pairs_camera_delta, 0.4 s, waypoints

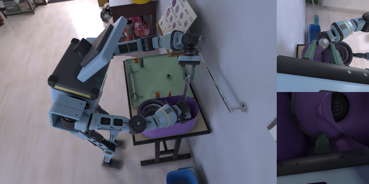R 294 210 1295, 15 53 83, 98 -22 -4, 0. L 279 -80 1044, -2 99 10, -99 -3 10, 36. Base. Camera 1959, -7 -63 -77

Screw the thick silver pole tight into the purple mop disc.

R: position x=+0 y=+1 z=+2 rotation rx=-0.2 ry=-0.1 rz=+0.0 grip=+1 | L: position x=-1 y=-2 z=-1 rotation rx=-2.2 ry=-19.4 rz=-24.2 | base forward=+0 left=+0 turn_left=+0.0
